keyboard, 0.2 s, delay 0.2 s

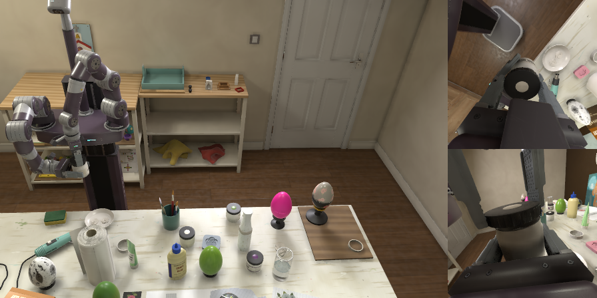R -633 1188 1391, 100 1 -4, -4 -1 -100, 73. L -651 1126 1395, -1 100 -1, 50 0 -86, 72. Base. Camera 1407, 3 59 80, 100 -5 0

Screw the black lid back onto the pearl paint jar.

R> x10 L> f6 x10
